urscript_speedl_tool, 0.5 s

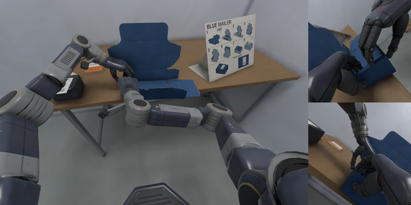R -134 377 416, -20 79 58, -28 -62 74, 40, tips 16 26 124, 22 87 125, 4 74 125, -12 71 121, -27 73 109. L -148 385 497, 20 98 2, -98 20 -6, 32, tips 15 -25 124, 21 -71 125, 4 -72 125, -12 -71 121, -28 -73 109. Base. Head -8 48. Camera 1239, 0 74 67, 100 0 0

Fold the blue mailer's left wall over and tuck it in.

speedl(in_tool([0.000, 0.000, 0.000, 0.00, 0.00, 0.00]), a=5) # right
rq_move(189) # right
set_thumb([0.000, 0.000, 0.000]) # right
set_index([0.000, 0.000, 0.000]) # right
set_middle([0.000, 0.000, 0.000]) # right
set_ring([0.000, 0.000, 0.000]) # right
set_little([0.000, 0.000, 0.000]) # right
speedl(in_tool([0.000, 0.010, 0.048, -0.37, 0.01, 0.00]), a=5) # left
rq_move(242) # left
set_thumb([0.005, -0.054, -0.019]) # left
set_index([-0.002, 0.029, -0.009]) # left
set_middle([0.000, 0.015, -0.005]) # left
set_ring([0.000, 0.011, 0.000]) # left
set_little([0.000, 0.009, 0.000]) # left
set_base([0.000, 0.000, 0.000])
set_head([0.00, 0.00])
